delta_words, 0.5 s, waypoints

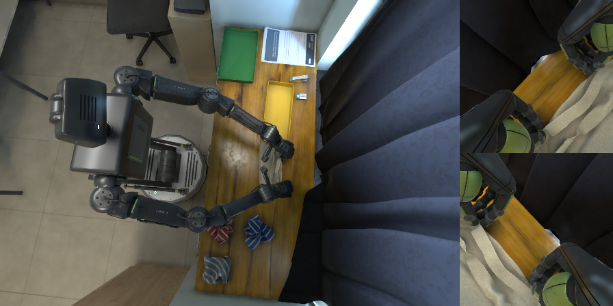R 247 1145 64, 2 100 4, 98 -2 20, 0, tips 14 49 121, 21 56 125, 4 54 124, -13 52 121, -28 54 109. L 259 1142 212, 0 100 -3, -93 1 37, 0, tips 16 -42 123, 22 -56 126, 4 -53 124, -13 -49 122, -27 -50 109. Base. Camera 1922, 0 98 20, 100 0 0

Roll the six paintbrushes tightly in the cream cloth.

R left 4 up 9 tipright 1t501496504i500495501m500496502r500495500l500495500 L left 5 up 9 tipright 1t502483493i499513495m500503499r500499500l500500500 B500500500
